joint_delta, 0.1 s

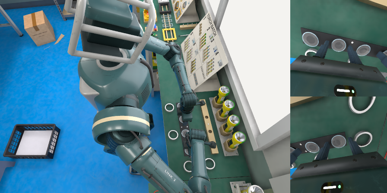R joints 68 48 -109 116 -121 67 -103, 327 -184 30, -1 0 -100, 0 -100 0, 60. L joints 49 15 -87 100 50 -89 84, 325 -7 29, 0 0 -100, 0 -100 0, 60. Torso joints 460. Base. Camera 147 -432 1007, -3 52 -86, 100 -5 -7

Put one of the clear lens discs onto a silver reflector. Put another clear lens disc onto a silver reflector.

R497499499495497497499500 L497500499496497504499500 B500500500
